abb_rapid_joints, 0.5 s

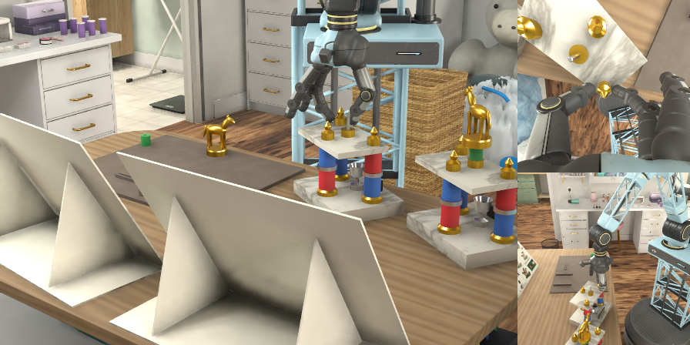R joints -3 25 -6 117 4 38 108, 630 -16 171, 1 0 -100, -39 -92 0, 28, tips 0 -27 176, 30 102 173, 0 24 178, -30 102 173. Torso joints 505. Camera 2351 1 659, -94 -10 -34, -10 99 -2
MoveAbsJ [-2.9,24.6,-5.5,116.9,3.9,38.2,107.9], vmax, fine, tool0;
g_MoveTo 27.7;
Set_thumb [0.0,-26.6,175.7];
Set_index [30.3,101.7,173.3];
Set_middle [0.0,24.5,177.8];
Set_ring [-30.3,101.9,173.2];
Set_torso [504.9];

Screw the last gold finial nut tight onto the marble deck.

MoveAbsJ [8.6,24.9,8.3,116.8,-5.4,38.3,61.3], vmax, fine, tool0;
g_MoveTo 20.3;
Set_thumb [0.0,-23.0,175.7];
Set_index [30.3,125.0,156.5];
Set_middle [0.0,21.1,177.8];
Set_ring [-30.3,125.0,156.8];
